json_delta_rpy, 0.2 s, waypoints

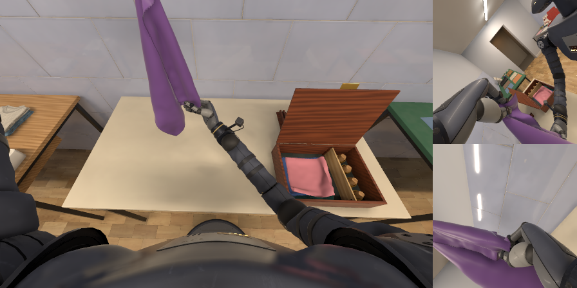R 558 104 316, 7 90 44, 100 -7 0, 0, tips 14 42 124, 23 50 126, 2 47 125, -13 47 121, -27 49 109. L 540 144 654, 4 -45 -89, 33 85 -42, 0, tips 15 -41 125, 20 -50 125, 5 -50 125, -13 -47 122, -27 -49 110. Base. Head 0 57. Camera 120 0 709, 54 0 -84, 0 -100 0

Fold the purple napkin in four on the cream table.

{"right": {"position": {"x": 0.0, "y": 0.0, "z": -0.1}, "thumb": {"thumb_x": 4.3, "thumb_y": 28.4, "thumb_z": -13.7}, "index": {"index_x": -4.0, "index_y": -17.0, "index_z": -8.0}, "middle": {"middle_x": 2.5, "middle_y": -8.5, "middle_z": -4.7}, "ring": {"ring_x": 0.0, "ring_y": -0.2, "ring_z": -0.1}, "little": {"little_x": 0.1, "little_y": 0.0, "little_z": 0.0}}, "left": {"position": {"x": -0.1, "y": 0.0, "z": 0.2}, "thumb": {"thumb_x": 3.3, "thumb_y": -30.8, "thumb_z": -15.0}, "index": {"index_x": -1.2, "index_y": 17.5, "index_z": -7.8}, "middle": {"middle_x": 0.3, "middle_y": 7.3, "middle_z": -3.9}, "ring": {"ring_x": 0.0, "ring_y": -0.7, "ring_z": -0.2}, "little": {"little_x": 0.1, "little_y": -0.8, "little_z": -0.1}}}
